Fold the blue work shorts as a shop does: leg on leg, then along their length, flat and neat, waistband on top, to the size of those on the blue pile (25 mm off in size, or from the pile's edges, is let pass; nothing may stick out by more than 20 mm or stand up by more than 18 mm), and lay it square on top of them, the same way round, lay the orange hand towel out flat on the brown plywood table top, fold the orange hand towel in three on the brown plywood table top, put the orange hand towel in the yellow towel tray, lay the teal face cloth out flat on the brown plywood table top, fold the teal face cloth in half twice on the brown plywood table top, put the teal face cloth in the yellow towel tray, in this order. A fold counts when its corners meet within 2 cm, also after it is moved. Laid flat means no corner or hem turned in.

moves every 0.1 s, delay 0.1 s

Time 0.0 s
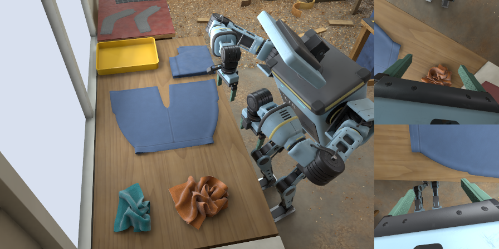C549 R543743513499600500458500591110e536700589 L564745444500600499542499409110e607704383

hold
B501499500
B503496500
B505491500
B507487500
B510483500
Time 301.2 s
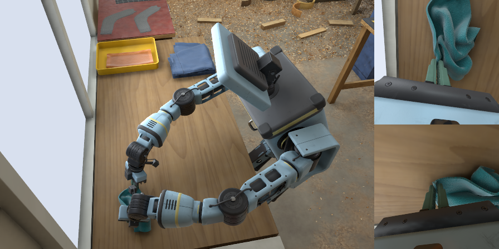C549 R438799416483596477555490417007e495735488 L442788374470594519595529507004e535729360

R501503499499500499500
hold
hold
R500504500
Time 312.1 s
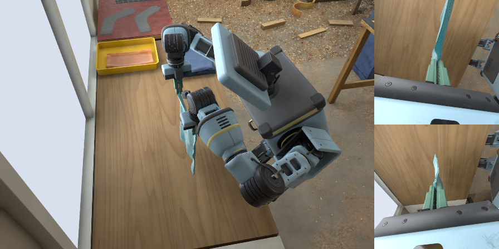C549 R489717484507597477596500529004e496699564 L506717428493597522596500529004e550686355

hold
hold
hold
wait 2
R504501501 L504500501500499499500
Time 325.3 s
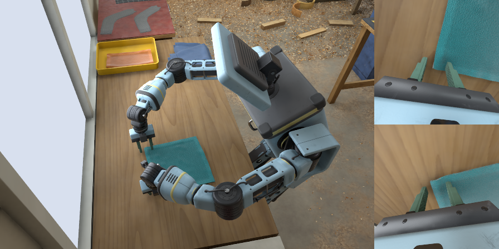C549 R447798469510598481596495528044e486734542 L465798412498598521596496529044e532728365

hold
R500501500 L500501500
R500502500 L500503501
R501503500 L500504501
R501503500 L500503501
R500503499 L500503500
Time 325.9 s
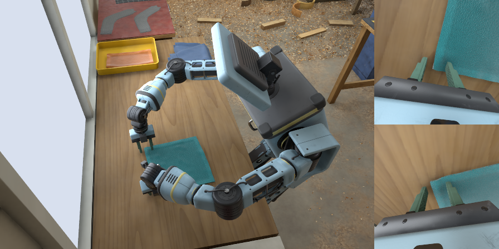C549 R448798469510598481596495528044e486734542 L465800412498598521596495528044e532729365

R500504499 L500503500
R501504499 L500503501
L499503501
hold
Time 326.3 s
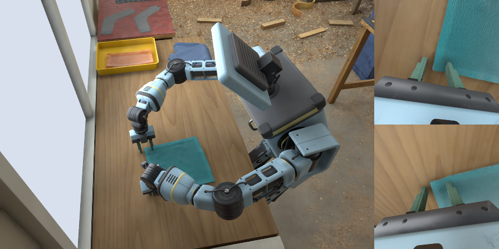C549 R448799469510598481596495528044e486735542 L465800412498598521596495528044e532729365

R500504500 L500503500
hold
hold
R501504500500500500494 L500503500500500500493
R502504500 L501503501
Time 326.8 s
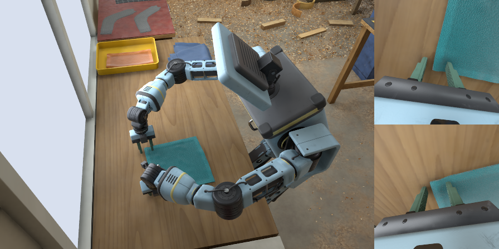C549 R448799469510598481596495528044e486735541 L465800412498598521596495528044e532729366

R503504501500500500489 L502503501500500500494
R503504501 L503503501
R503504501501500500494 L503503501500500500493
R504504502501500499500 L504503501500500499500
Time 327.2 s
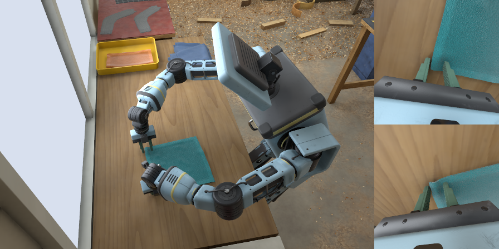C549 R448799469510598481596495528031e486735542 L466800412499598521596495528031e532729365

R504504501500500498493 L503504501500500499494
R505503501 L504503501500500498500
R504504501501499498494 L503503501501500498494
R504504502 L504503501501500498500
